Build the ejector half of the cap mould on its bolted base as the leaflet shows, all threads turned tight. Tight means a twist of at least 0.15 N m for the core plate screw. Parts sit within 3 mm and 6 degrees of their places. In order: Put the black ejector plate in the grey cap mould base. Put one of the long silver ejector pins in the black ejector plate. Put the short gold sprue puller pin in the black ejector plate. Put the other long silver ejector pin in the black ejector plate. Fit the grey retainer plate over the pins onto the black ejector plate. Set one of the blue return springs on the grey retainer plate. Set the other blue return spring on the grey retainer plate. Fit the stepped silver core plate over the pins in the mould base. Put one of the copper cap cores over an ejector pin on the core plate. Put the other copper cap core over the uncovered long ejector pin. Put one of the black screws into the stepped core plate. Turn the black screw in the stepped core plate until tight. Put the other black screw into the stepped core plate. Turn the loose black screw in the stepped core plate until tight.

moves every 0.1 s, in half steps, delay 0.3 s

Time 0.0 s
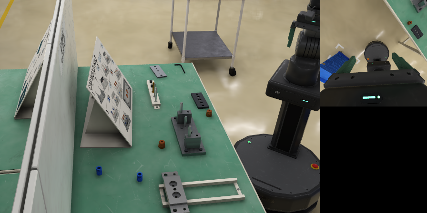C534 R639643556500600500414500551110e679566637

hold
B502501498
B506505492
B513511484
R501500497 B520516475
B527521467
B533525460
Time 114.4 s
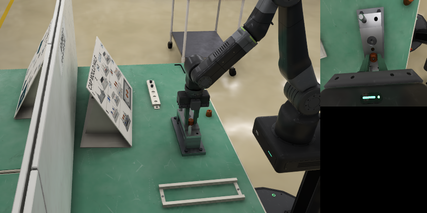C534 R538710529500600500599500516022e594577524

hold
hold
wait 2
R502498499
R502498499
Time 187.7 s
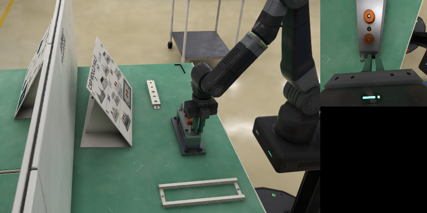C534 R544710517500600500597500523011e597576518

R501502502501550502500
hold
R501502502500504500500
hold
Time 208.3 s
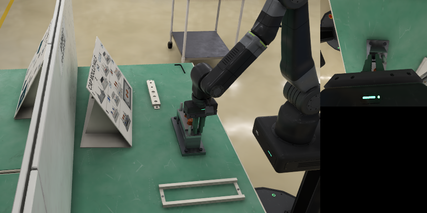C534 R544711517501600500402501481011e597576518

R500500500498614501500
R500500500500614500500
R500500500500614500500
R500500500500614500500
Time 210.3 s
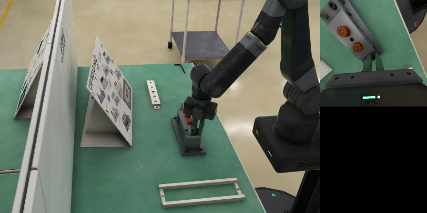C534 R544711517501600501593499464011e596577518

hold
R500500500500500500500
hold
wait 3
R500500500500498500510
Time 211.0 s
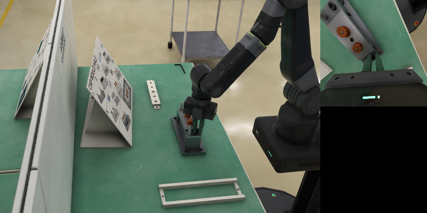C534 R544711517501600501593499463011e596577518

R500500500500498500505
hold
hold
R498500501
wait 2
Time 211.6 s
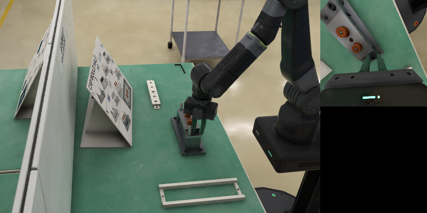C534 R544711517501600501593499463020e596577518

hold
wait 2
R500496500
R500492500499498503500
R500490500499476503500
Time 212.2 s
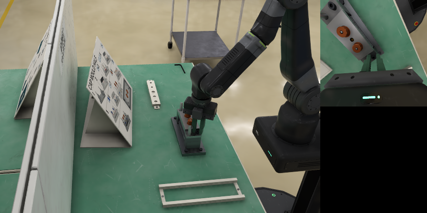C534 R544711517501600501593499463015e596577518

R502494499500434500500
R502498499500400500500
R502500499500388500500
R501498502500386500500
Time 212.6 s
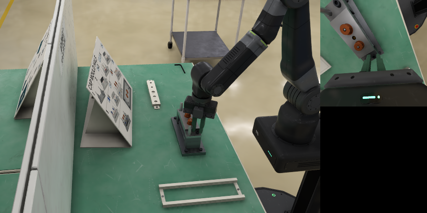C534 R544710517500600500597500476016e598576518

R501498502500386500500
R503498501500388500500
R502500499500388500500
R500500500500386500500
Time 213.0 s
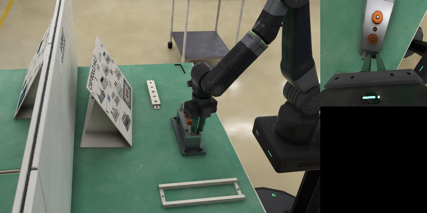C534 R543710517500600500584500555016e598576518

R500498500500386500500
R503498501500386500500
R503500501500386500500
R501500502500386500500
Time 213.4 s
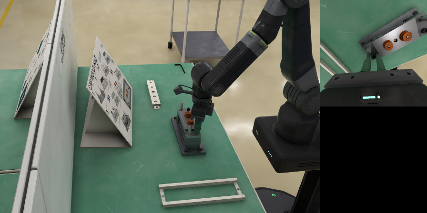C534 R543710517500600500516500599016e598576518

R500498500500386500500
R502498499500388500500
R502500499500388500500
R503500501500386500500
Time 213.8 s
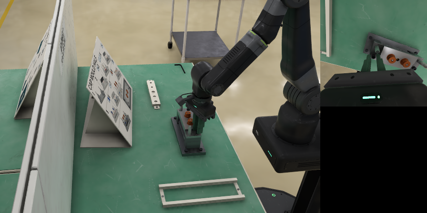C534 R543710517500600500437500578016e598576519

R501498502500386500500
R501498502500386500500
R502500499501386502500
R502502499501408502500
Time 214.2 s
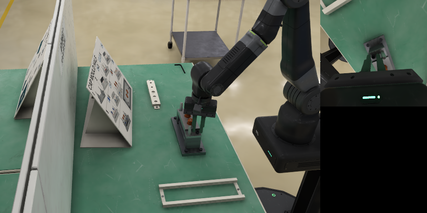C534 R544710517500600500400500505016e598576519

R503506501500452500500
R501510502500486500500
hold
hold
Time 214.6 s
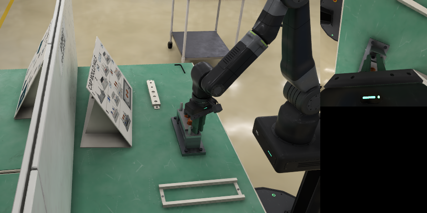C534 R544710517500600500421500438016e598576518

hold
R500500500500500500485
hold
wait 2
R500500500
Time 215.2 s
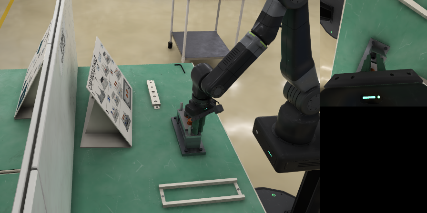C534 R544711517500600500423500436016e597576518

hold
R500500500500522500500
R500500500500566500500
R500500500500600500500
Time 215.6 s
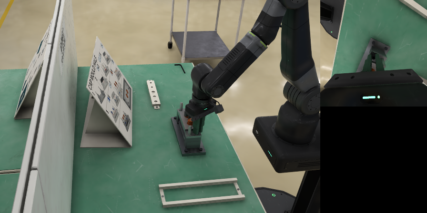C534 R544711517500600500423500436011e597576518

R500500500500612500500
R500500500500612500500
R500500500500612500500
R500500500500614500500
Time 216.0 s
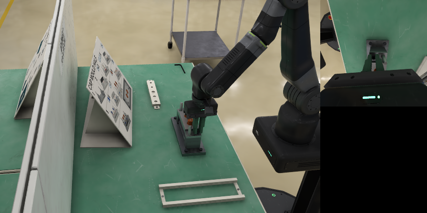C534 R544711517500600500401500484011e597576518

R500500500500614500500
R500500500500614500500
R500500500500614500500
R500500500501614502500
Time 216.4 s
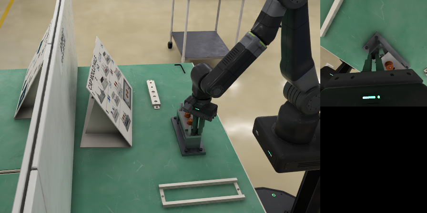C534 R544711517500600500422500562011e597576518

R500500500501614502500
R500500500500614500500
R500500500500612500500
R500500500500612500500
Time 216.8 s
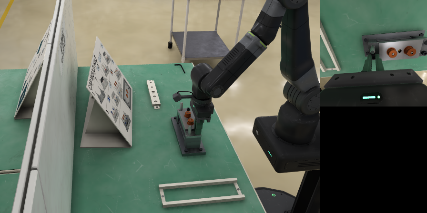C534 R544711517500600500494500600011e596576518

R500500500500614500500
R499500498501614502500
R499500498501614502500
R499500498499614503500
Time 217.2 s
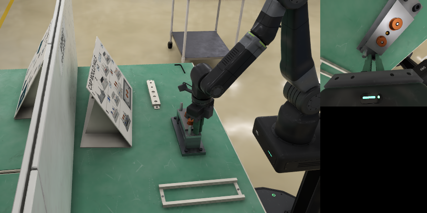C534 R544711517501600500570499572011e596577518

R499500498499614503500
R499500498498592501500
R499500498500548500500
hold
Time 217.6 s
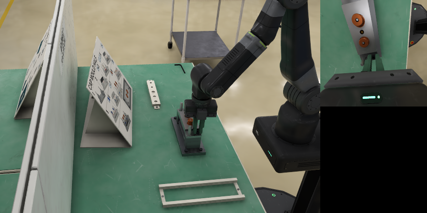C534 R544711517500600500600500496011e596577518

R499500498501502502500
hold
hold
R500500500500500500500
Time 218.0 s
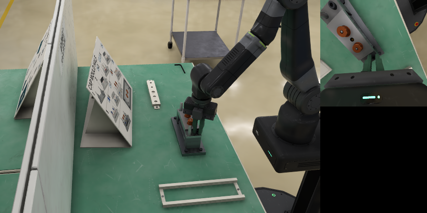C534 R544711517501600501593499464011e596577518

hold
hold
hold
R500500500500500500500
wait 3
R500500500500498500510
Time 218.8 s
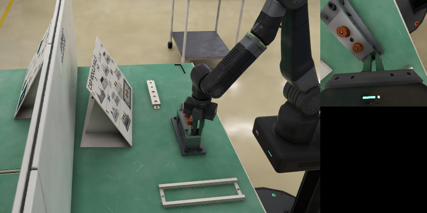C534 R544711517501600501593500463011e596577518

R500500500500498500505
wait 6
R500498500
R500494500498498501500
R499488498498490501500
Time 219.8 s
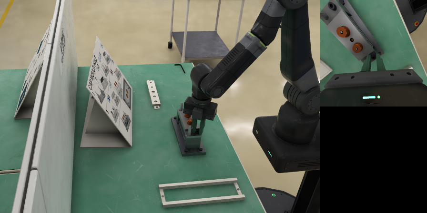C534 R544711517501600501593500463015e596577518

R502490499498452501500
R502496499500410500500
R503500501500390500500
R502500499500386500500
R503498501500386500500
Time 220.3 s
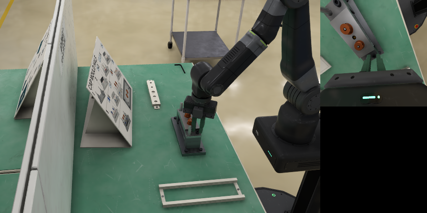C534 R543710517500600500597500478016e598576518

R501498502500386500500
R501500502500388500500
R500500500500388500500
R502498499500386500500
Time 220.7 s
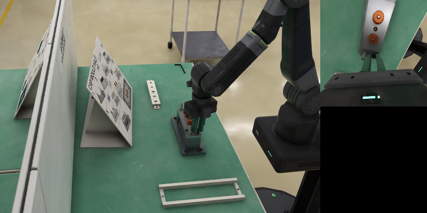C534 R544710517500600500588500547016e598576518

R502498499500386500500
R503500501500386500500
R503500501500386500500
R501498502500386500500
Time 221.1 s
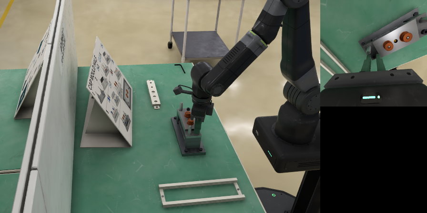C534 R543710517500600500514500599016e598576518

R500498500500386500500
R500500500500388500500
R502500499500388500500
R503498501500386500500
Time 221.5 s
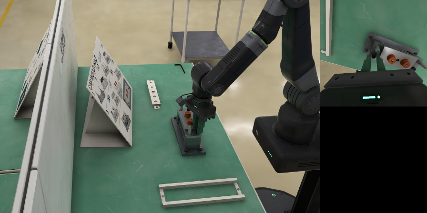C534 R544710517500600500435500576016e598576518

R503498501500386500500
R503500501500386500500
R500500500500394500500
R500506500500434500500
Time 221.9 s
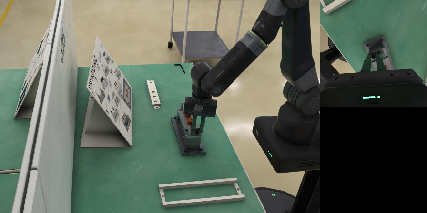C534 R544710517500600500400500503016e598576518

R503510501500476500500
R503508501
hold
hold
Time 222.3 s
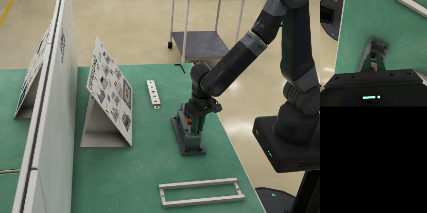C534 R543710517500600500421500438016e597576518

R500502500500500500485
hold
hold
hold
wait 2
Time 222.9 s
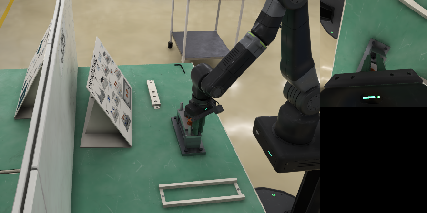C534 R544711517500600500423500437016e596577518

R498500501500508500500
R498500501501546502500
R498500501501588502500
R498500501501610502500
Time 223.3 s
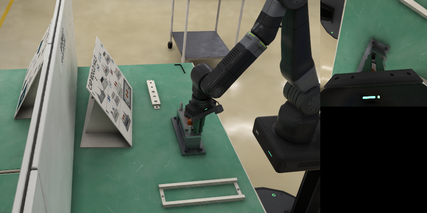C534 R544711517501600500422501437011e596577518

R500500500500614500500
R500500500500616500500
R500500500500614500500
R500500500501614502500
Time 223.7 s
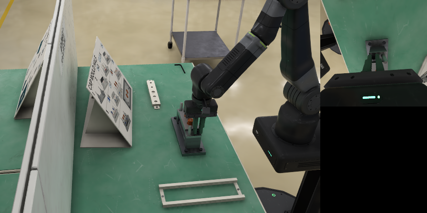C534 R544711517500600500401500485011e596577518

R500500500501614502500
R500500500500614500500
R500500500498614501500
R502500499498614501500
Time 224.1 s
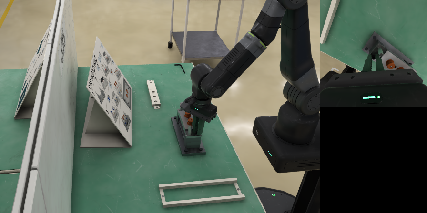C534 R544711517500600501430500572011e596577518

R502500499500612500500
R502500499500612500500
R502500499500614500500
R502500499500616500500
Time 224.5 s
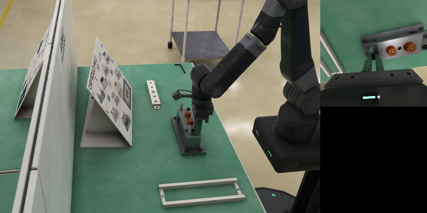C534 R544711517500600500506500600011e596577518

R502500499501614502500
R501500497501614502500
R501500497498614501500
R501500497498614501500
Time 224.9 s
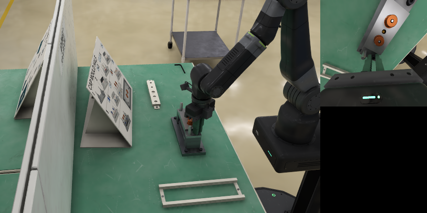C534 R544711517501600500578499562011e596577518

R501500497500606500500
R499500498500566500500
R499500498498524501500
hold
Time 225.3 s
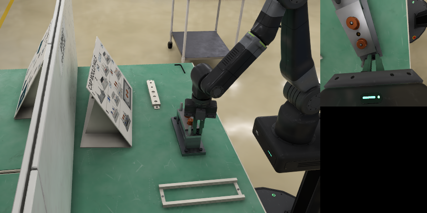C534 R544711517500600500599500484011e596577518

hold
R500500500500500500500
hold
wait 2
R500500500500500500500
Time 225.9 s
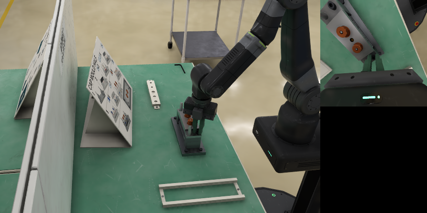C534 R544711517501600500593499464011e596577518

hold
hold
hold
R500500500500500500510
R500500500500500500505
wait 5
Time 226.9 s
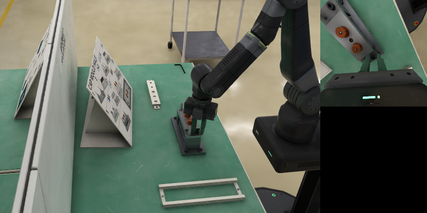C534 R544711517501600500593499463020e596577518

R500494500
R499488498501496502500
R499486498501468502500
R499488498501424502500
R502496499500396500500
R503500501500388500500
